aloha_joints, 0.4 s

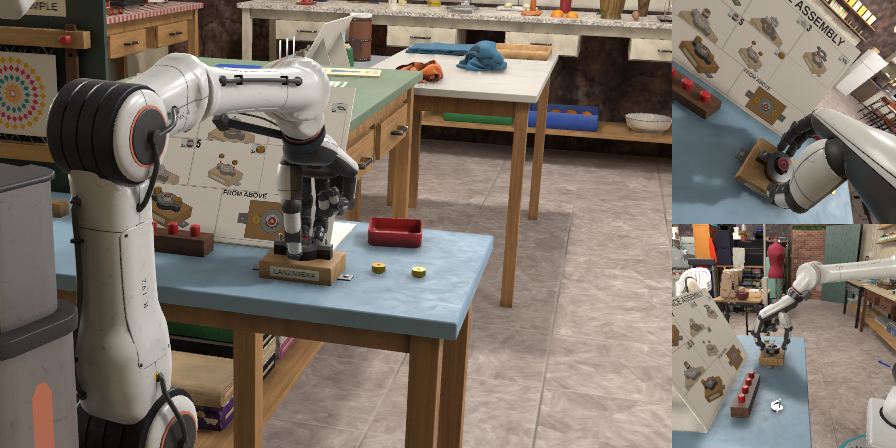R joints -7 -11 108 -7 55 -28, 563 103 859, -1 -1 -100, 96 28 -1, 61, tips 21 25 177, 34 107 178, 9 107 178, -14 57 94, -30 55 84. Torso joints 187. Base. Camera -699 -724 1334, 82 50 -29, 53 -85 3
[-0.120, -0.184, 1.877, -0.123, 0.962, -0.485, 0.45, 0.021, 0.025, 0.177, 0.034, 0.107, 0.178, 0.009, 0.107, 0.178, -0.014, 0.057, 0.094, -0.030, 0.055, 0.084, 0.187, 0.000, 0.000, 0.000]

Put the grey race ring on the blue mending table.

[-0.119, -0.184, 1.877, -0.122, 0.962, -0.485, 0.34, 0.021, 0.032, 0.177, 0.034, 0.100, 0.178, 0.009, 0.098, 0.178, -0.014, 0.057, 0.093, -0.030, 0.055, 0.085, 0.187, 0.000, 0.000, 0.000]
